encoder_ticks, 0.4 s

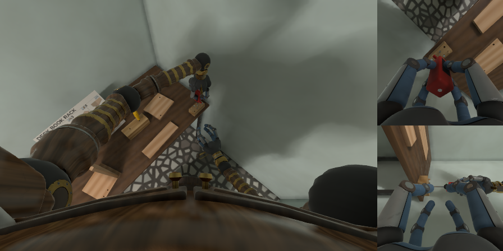R joints -49 -22 17 73 11 39 43, 520 -84 116, 89 45 0, 32 -63 70, 50, tips 0 -35 179, 35 0 179, 0 35 179, -34 0 178. L joints 8 52 -74 64 48 -85 12, 722 -52 221, 2 1 -100, -76 65 -1, 34, tips 0 26 179, 26 -1 178, 0 -29 179, -28 -1 179. Torso joints 618. Base. Camera 96 0 1080, 42 1 -91, 2 -100 0
1490,1794,2237,2877,2170,2486,2536,50,0,-35,179,35,0,179,0,35,179,-34,0,178,2139,2635,1203,2777,2595,1079,2184,34,0,26,179,26,-1,178,0,-29,179,-28,-1,179,618,0,0,2048

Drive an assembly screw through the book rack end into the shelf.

1489,1794,2238,2877,2170,2486,2536,50,0,-35,179,35,0,179,0,35,179,-35,0,179,2140,2633,1202,2781,2593,1078,2187,20,-1,-9,156,-19,1,144,-1,21,141,22,-1,141,617,0,0,2048
